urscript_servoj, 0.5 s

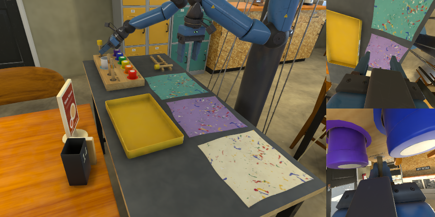R joints 22 27 39 33 -21 139, 689 -411 72, 75 -9 -65, 12 99 0, 14. L joints -16 -10 127 1 -115 -58, 351 132 214, 4 -3 -100, -96 -26 -3, 60. Torso joints 802. Base. Camera 663 914 509, -23 -81 -54, -97 24 5
servoj([0.3783, 0.4778, 0.6744, 0.5798, -0.3643, 2.4212]) # right
rq_move(218) # right
servoj([-0.2865, -0.1684, 2.2252, 0.0170, -2.0123, -1.0131]) # left
rq_move(93) # left
set_torso([0.802])
set_base([0.000, 0.000, 0.0000])

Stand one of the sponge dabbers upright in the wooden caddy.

servoj([0.3780, 0.5053, 0.5986, 0.6554, -0.3257, 2.3400]) # right
rq_move(230) # right
set_base([0.000, 0.000, 0.0001])
